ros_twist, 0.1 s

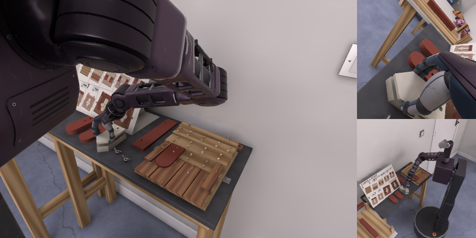R 390 58 46, 0 0 -100, 32 95 0, 50, tips 12 8 104, 20 71 105, 5 71 105, -8 34 50, -17 33 45. Base. Camera -153 -272 475, 86 11 -50, 16 -98 6

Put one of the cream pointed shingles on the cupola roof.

twist: {linear: {x: -0.035, y: -0.135, z: 0.085}, angular: {x: 0.06, y: 0.08, z: 0.00}}
gripper: {position: 0.036}
thumb: {thumb_x: 0.000, thumb_y: 0.000, thumb_z: 0.000}
index: {index_x: 0.000, index_y: 0.000, index_z: 0.000}
middle: {middle_x: 0.000, middle_y: 0.000, middle_z: 0.000}
ring: {ring_x: 0.002, ring_y: 0.009, ring_z: -0.016}
little: {little_x: -0.003, little_y: 0.011, little_z: -0.005}
cmd_vel: {linear: {x: 0.000, y: 0.000}, angular: {z: 0.00}}
